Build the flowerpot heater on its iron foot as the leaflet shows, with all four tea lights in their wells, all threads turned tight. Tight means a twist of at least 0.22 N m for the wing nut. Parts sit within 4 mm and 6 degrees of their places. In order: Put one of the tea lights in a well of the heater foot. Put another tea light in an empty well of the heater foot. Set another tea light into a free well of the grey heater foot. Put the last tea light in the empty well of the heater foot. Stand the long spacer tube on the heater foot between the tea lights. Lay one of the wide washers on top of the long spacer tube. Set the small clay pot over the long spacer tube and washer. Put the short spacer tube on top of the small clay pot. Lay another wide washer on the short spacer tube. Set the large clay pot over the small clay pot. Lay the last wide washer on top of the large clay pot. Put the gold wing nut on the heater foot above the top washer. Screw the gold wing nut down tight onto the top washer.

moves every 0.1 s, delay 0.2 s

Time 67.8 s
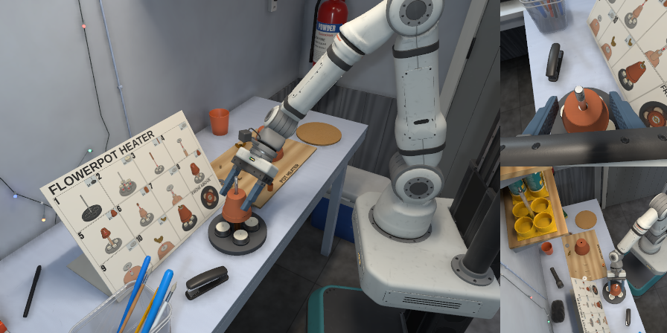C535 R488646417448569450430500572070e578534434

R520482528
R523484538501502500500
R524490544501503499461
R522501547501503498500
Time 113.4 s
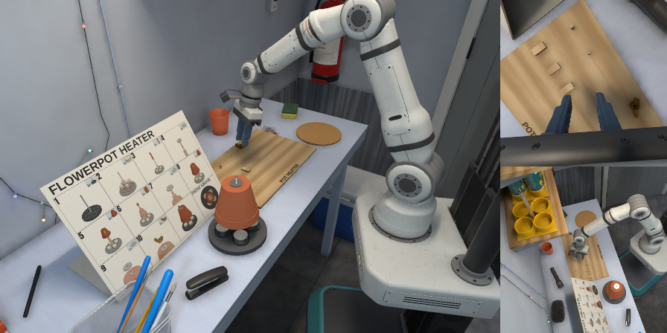C535 R492652502483598491455501589032e565543458

R497524548505505490500
R498521536
R498515524502501498500
R499508512
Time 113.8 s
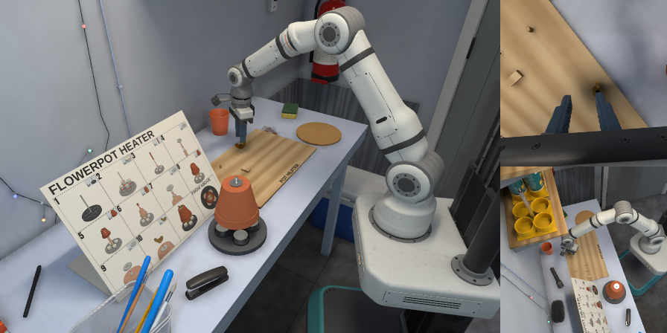C535 R490662523499600499463500593032e554555470

hold
R500500500500500500500
hold
hold
R500508500
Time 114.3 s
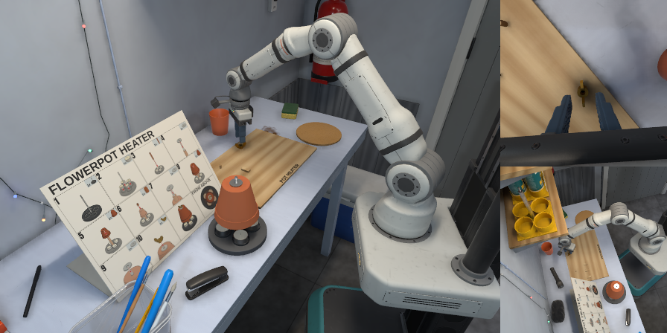C535 R490665527500600500463500593032e551559475

R500516500
R500521500
R500518500
R500512499
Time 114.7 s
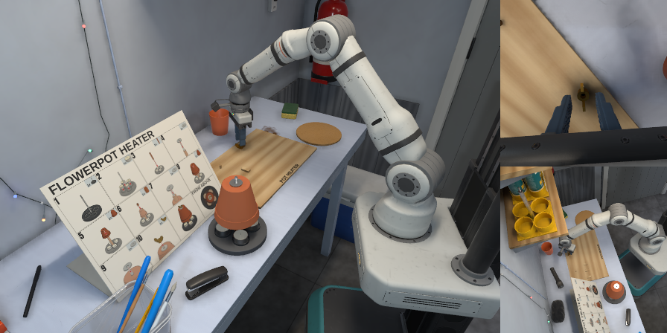C535 R490669527500600500463500593032e550561475

R500506500500500501480
R500502500
R501500500500500500500
R500500500500500499500
